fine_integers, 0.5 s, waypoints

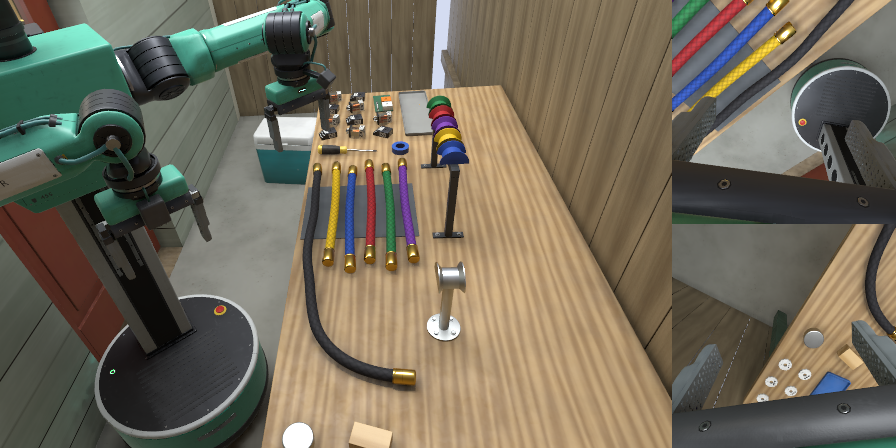R 575 57 379, 0 0 -100, 0 100 0, 110. L 395 415 357, 0 0 -100, 1 -100 0, 110. Camera 1138 -1 828, -64 41 -65, 60 80 -8
57485,5702,37898,-15,-31408,34,11000,39502,41542,35709,-31408,-221,-9,11000

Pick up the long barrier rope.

57547,5681,37879,-15,-31413,12,11000,50473,37332,30773,-31352,-2061,-681,9700
